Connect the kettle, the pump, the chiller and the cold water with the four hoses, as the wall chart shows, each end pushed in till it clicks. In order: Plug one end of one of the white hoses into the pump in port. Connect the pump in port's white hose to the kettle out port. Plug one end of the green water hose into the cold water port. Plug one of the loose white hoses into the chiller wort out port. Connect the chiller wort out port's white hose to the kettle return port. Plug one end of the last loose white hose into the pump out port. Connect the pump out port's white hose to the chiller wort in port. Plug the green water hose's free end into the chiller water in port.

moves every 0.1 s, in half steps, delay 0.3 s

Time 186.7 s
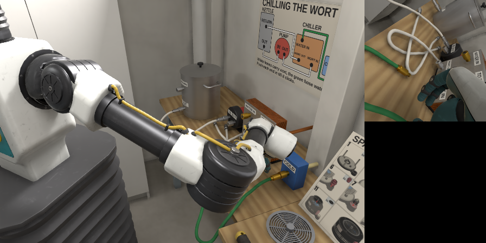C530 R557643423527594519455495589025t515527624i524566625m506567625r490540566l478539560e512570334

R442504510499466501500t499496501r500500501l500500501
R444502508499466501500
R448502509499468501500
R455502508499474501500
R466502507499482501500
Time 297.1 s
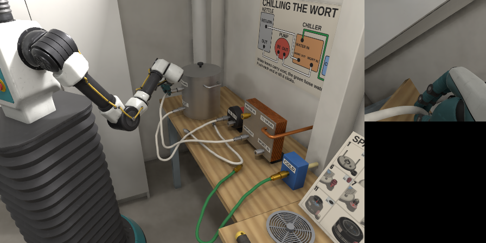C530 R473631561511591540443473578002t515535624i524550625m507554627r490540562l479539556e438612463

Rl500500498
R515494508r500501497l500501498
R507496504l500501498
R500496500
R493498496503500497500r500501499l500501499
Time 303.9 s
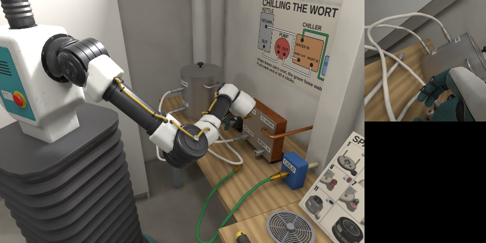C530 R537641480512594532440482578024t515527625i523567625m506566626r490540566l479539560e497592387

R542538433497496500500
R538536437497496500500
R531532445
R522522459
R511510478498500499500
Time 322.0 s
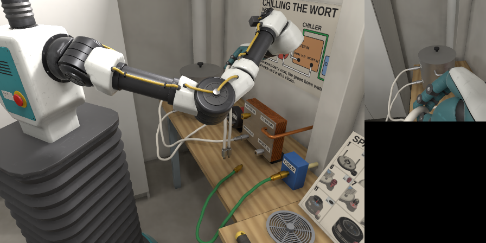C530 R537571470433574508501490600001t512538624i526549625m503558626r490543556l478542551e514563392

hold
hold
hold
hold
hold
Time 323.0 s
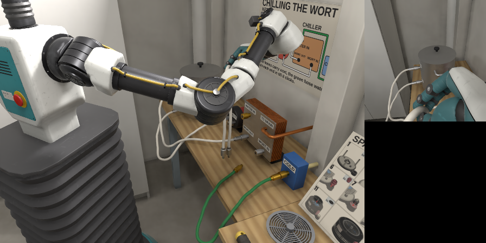C530 R537571470433574508501490600001t512538624i526549625m503558626r490543556l478542551e514563392

hold
hold
hold
hold
hold
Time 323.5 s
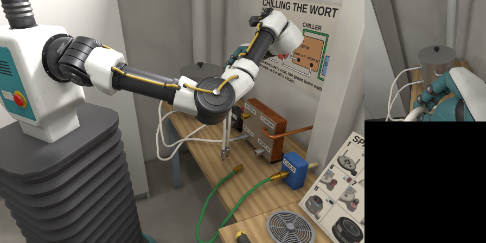C530 R537571470433574508501490600001t512538624i526549625m503558626r490543556l478542551e514563392

hold
hold
hold
hold
hold
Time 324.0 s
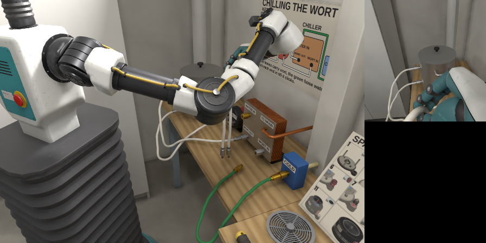C530 R537571470433574508501490600001t512538624i526549625m503558626r490543556l478542551e514563392

hold
hold
hold
hold
hold
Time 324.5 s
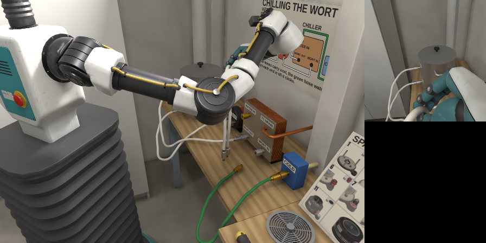C530 R537571470433574508501490600001t512538624i526549625m503558626r490543556l478542551e514563392

hold
hold
hold
hold
hold
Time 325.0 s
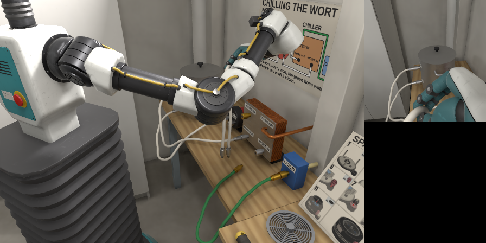C530 R537571470433574508501490600001t512538624i526549625m503558626r490543556l478542551e514563392

hold
hold
hold
hold
hold
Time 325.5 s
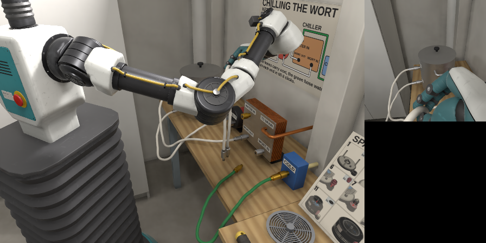C530 R537571470433574508501490600001t512538624i526549625m503558626r490543556l478542551e514563392

hold
hold
hold
hold
hold
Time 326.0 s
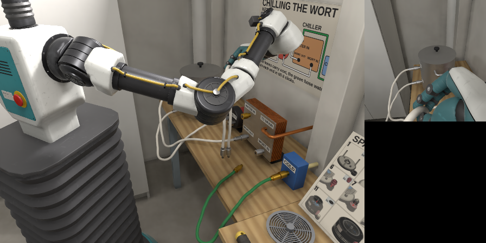C530 R537571470433574508501490600001t512538624i526549625m503558626r490543556l478542551e514563392

hold
hold
hold
hold
hold
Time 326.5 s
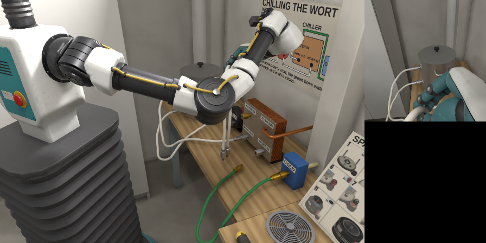C530 R537571470433574508501490600001t512538624i526549625m503558626r490543556l478542551e514563392

hold
hold
hold
hold
hold
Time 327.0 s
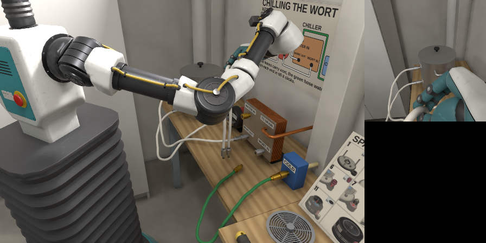C530 R537571470433574508501490600001t512538624i526549625m503558626r490543556l478542551e514563392

hold
hold
hold
hold
hold
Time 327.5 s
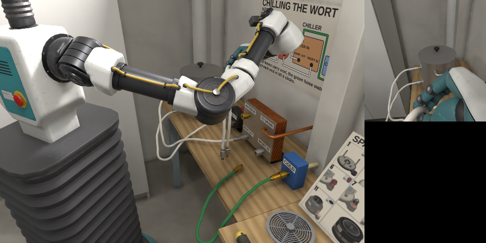C530 R537571470433574508501490600001t512538624i526549625m503558626r490543556l478542551e514563392

hold
hold
hold
hold
hold
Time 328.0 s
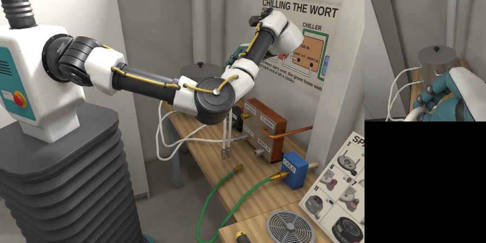C530 R537571470433574508501490600001t512538624i526549625m503558626r490543556l478542551e514563392

hold
hold
hold
hold
hold
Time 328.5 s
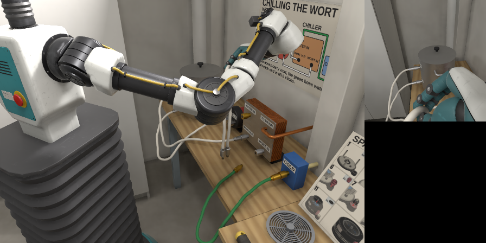C530 R537571470433574508501490600001t512538624i526549625m503558626r490543556l478542551e514563392

hold
hold
hold
hold
hold
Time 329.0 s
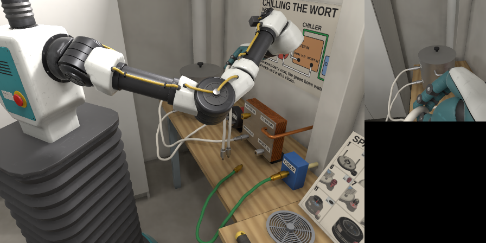C530 R537571470433574508501490600001t512538624i526549625m503558626r490543556l478542551e514563392

hold
hold
hold
hold
hold
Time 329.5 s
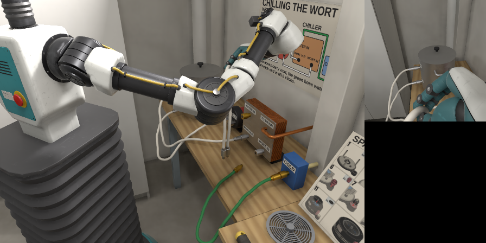C530 R537571470433574508501490600001t512538624i526549625m503558626r490543556l478542551e514563392

hold
hold
hold
hold
hold
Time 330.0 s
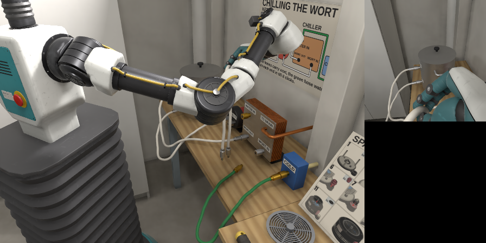C530 R537571470433574508501490600001t512538624i526549625m503558626r490543556l478542551e514563392

hold
hold
hold
hold
hold
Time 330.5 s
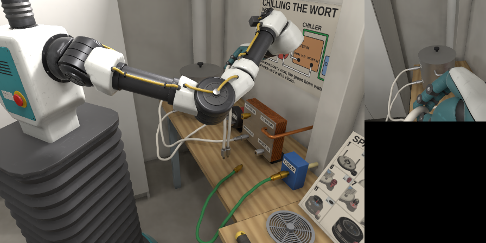C530 R537571470433574508501490600001t512538624i526549625m503558626r490543556l478542551e514563392

hold
hold
hold
hold
hold
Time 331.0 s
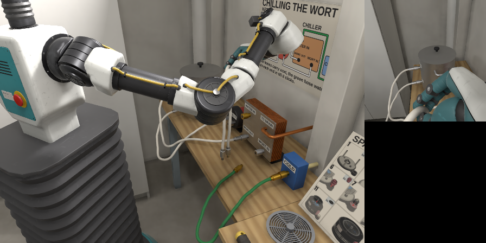C530 R537571470433574508501490600001t512538624i526549625m503558626r490543556l478542551e514563392

hold
hold
hold
hold
R499504510501506496500
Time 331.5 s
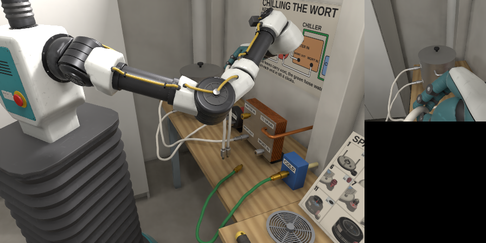C530 R537571470433574508501490600001t512538624i526549625m503558626r490543556l478542551e514563392

R503512518501510493500
R502516523499512492500
R500520524498514493500
R500526524497516495500
R500532521496518499500
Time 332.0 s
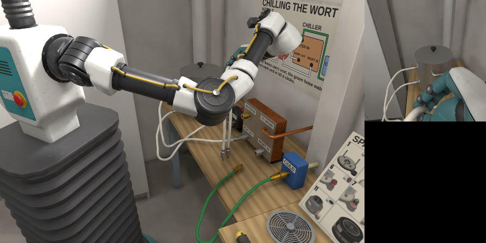C530 R538574472436576511505490599001t512538624i526549625m503558626r490543556l478542551e513564391

R497538519493518502500t507535482
R493540515490518505500
R491542511491516508500
R489544507491516511500
R487544502490516515500
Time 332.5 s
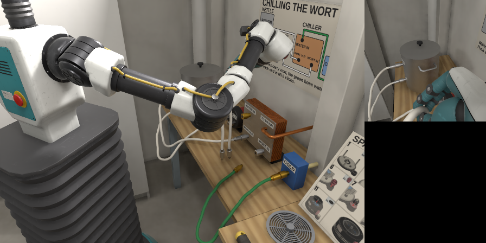C530 R539583478439577517520494598001t512538624i526549625m503558626r490543556l478542551e512568389

R486542501490516518500
R486542501491516516500
R486544504491516516500
R484546513490518512500
R481544526488518505500
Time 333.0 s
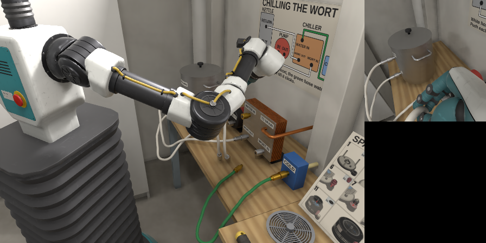C530 R536595480432571520534506594001t512538624i526549625m503558626r490543556l478542551e509571386

R481528534488512492500
R485510542490506481500
R489496543491500477500
R492488540492498475500
R492486538494498474500
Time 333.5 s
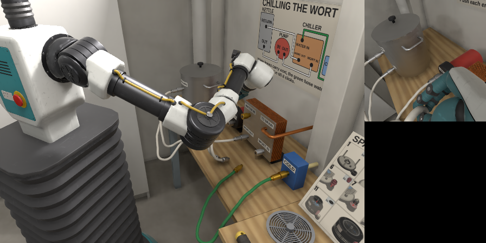C530 R532605485432570522546516588001t512538624i526549625m504558626r490543556l478542551e506581390

R493486536494498474500
R493486536494496476500
R492486538494496476500
R490490539494498474500
R488494542494500474500
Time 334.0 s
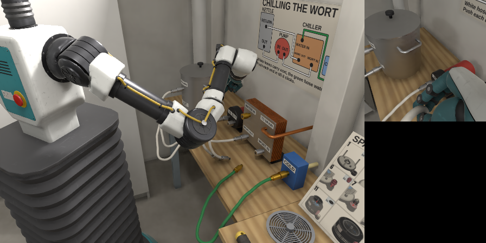C530 R532603496451586516547511587001t512538624i526549625m504558626r490543556l478542551e501591406

R484504547494504476500
R481516553495508478500
R477530551496512483500
R476540550498516487500
R475548545499518492500
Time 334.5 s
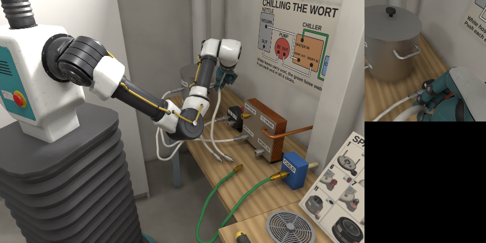C530 R530604507469594512550506586001t512538624i526549625m504558626r490543556l478542551e490600427

R476552540501518496500
R476554537503518500500
R474556536503518503500
R476556535503518503500
R476556535504518501500
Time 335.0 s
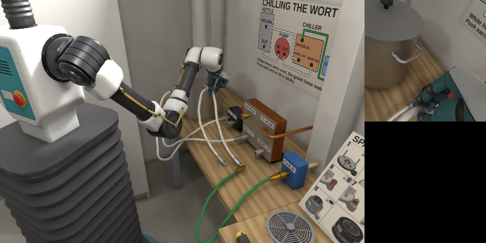C530 R524618520478596515564502577001t512538624i526549625m504558626r490543556l478542551e474607439

R474556536504518501500
R474554536504518501500
R476556537504518501500
R476556537504518501500
R476554535504518501500
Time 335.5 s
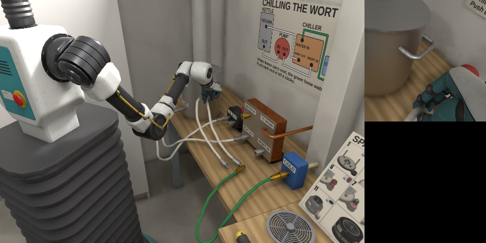C530 R518633530479595522576502566001t512538624i526549625m503558626r490543556l478542551e461610444

R476552535506518500500
R478548531504518501500
R479540527503516500500
R487522518
hold
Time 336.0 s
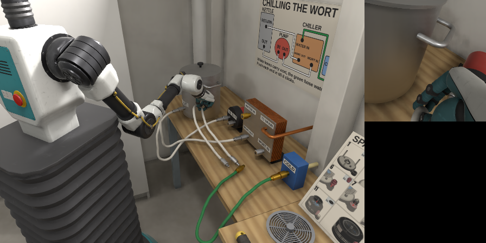C530 R513649540482594528585501553001t512538624i526549625m503558626r490543556l478542551e452610450

hold
hold
hold
hold
R498502499500506503500
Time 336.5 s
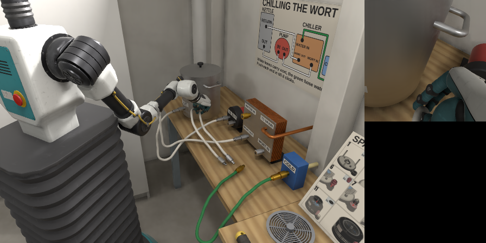C530 R512652542483594529587500549001t512538624i526549625m503558626r490543556l478542551e451609451

R500508500499512507500
R502510501499514507500
R504508501499512507500
R503510500499512507500
R503510500499512507500
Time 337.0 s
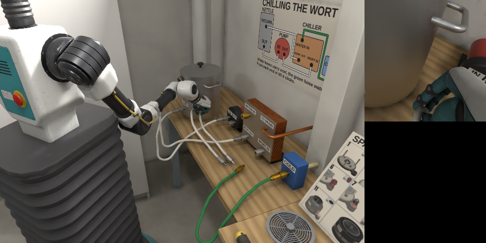C530 R512654542482594530590504544001t512538624i526549625m503558626r490543556l478542551e451609452

R500510500499514507500
R503508500499514507500
R502510501499512507500
R503508500499510507500
R500504500499508504500
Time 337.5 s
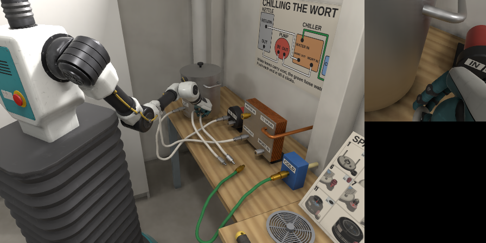C530 R513657543479593531594510533001t512538624i526549625m503558626r490543556l478542551e453607454

hold
hold
hold
Rt507531485i494487494m502483491r500500501l500500501
Rt505514494i497499498m502494496r500499502l501499503
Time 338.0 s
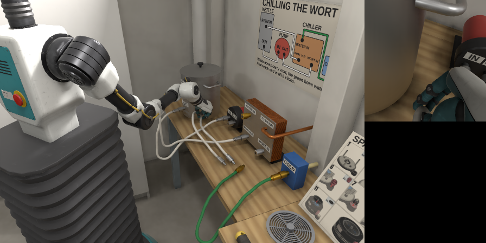C530 R514659543477592532595514528001t512538624i526549625m503558626r490543556l478542551e454606455

Rt503494500i498514501m502506499r500499505l501498507
Rt502486501i498518501m501510500r500498505l500499504
Rt502483501i500517500m501510500l500499503
R498496499t500489501i499510500r500500502l500500502
Rt500497500i499503500m500502500r500500502
Rm500499500r500500502l500500502
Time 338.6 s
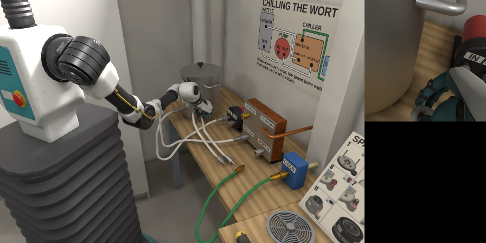C530 R514659543477592532595514528020t515530624i525564626m506566625r490541561l478540556e454606455

R500488497m500499500r500500502
R502474491r500500502
R506462487l501500501
R506462487r500499501
R505470491500498500500r500499501
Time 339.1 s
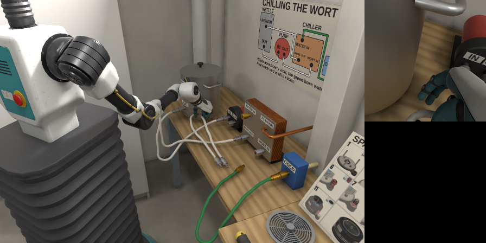C530 R514658542477592532595514528030t515524624i524569626m506569625r490541564l478539559e454606455

R501484496
hold
hold
hold
hold
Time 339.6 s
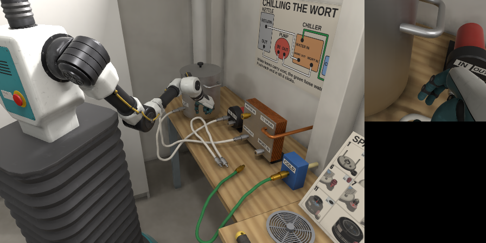C530 R516651540477592532595514529030t515524624i524569626m506569625r490540566l479539560e454607453

R500494500
hold
hold
hold
hold
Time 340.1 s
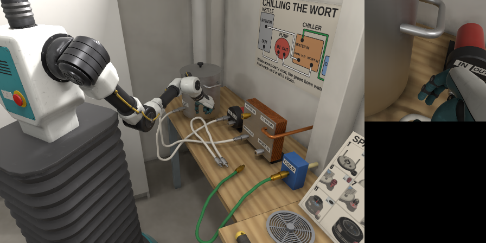C530 R516651540477592532595514529030t515524624i524569626m506569625r490540566l479539560e455607454

R499490470494498495500t500503500i500498500m500499500
R501486440488496490500t500507499i500496499m500497499r500500498l500500498
R503484416483494486500t500501500i500499500m500499500r499500500l500499500
R505484405480492483500i500501500r500500501
R510486398479494482500r500500501l500500501
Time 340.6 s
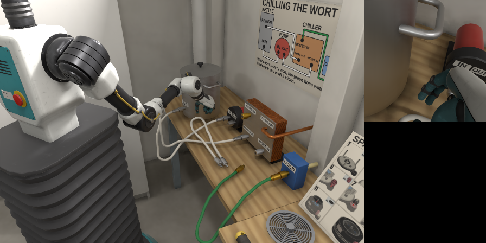C530 R516650536479593529595512529028t515526624i524568626m506569625r490540566l479539560e453609450

R513492401480494483500
R518498402482494484500t500499500
R522504403482496484500
R527510404483498486500
R528514403485498487500
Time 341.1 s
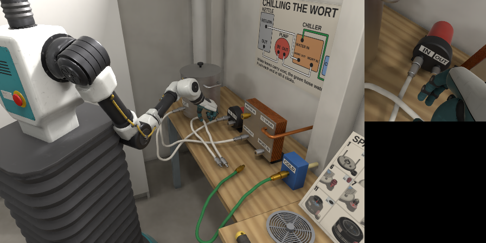C530 R520648510492599512594503533027t515526624i524568625m506568625r490540566l479539560e451617434

R530518407485498487500
R527522413486500488500
R523532430489500491500
R517542452492498494500
R510546469
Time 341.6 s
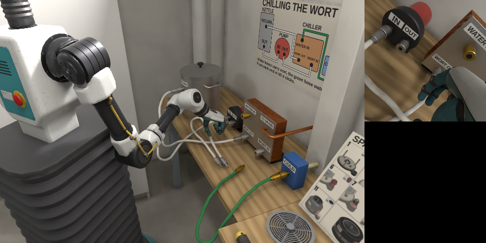C530 R528652485505600497594496535028t515525624i524568625m506568625r490540566l479539560e454621413

R507542482497498497500
R511536491498498499500
R517528496498496499500
R529514503500492500500
R538502508500488500500
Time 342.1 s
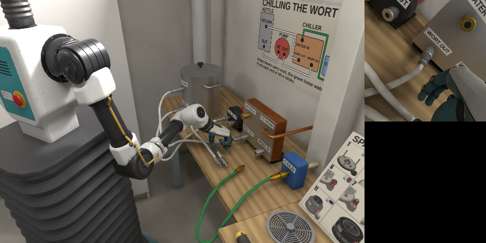C530 R532664474509599492593495537028t515525624i524568625m506568625r490540566l479539560e455621406

R542494512500488500500
R535492509500488500500
R509482489500490500500
R485472469500494500500
R485464453503496500500
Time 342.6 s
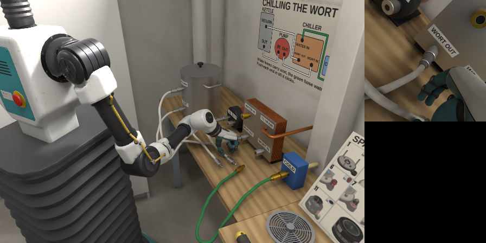C530 R542666476509599493589495546028t515525624i524568625m506568625r490540566l479539560e463618407

R501460446503496500500
R509462447502496501500
R509468455503496503500
R505480475
R501490493
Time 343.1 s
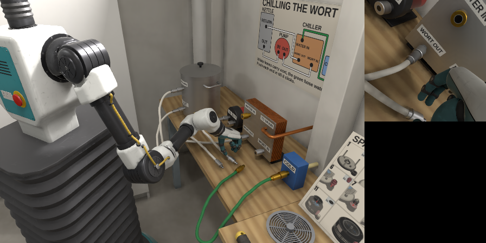C530 R541659466510599494587494549028t515525624i524568625m506568625r490540566l479539560e468614390

hold
hold
hold
hold
hold
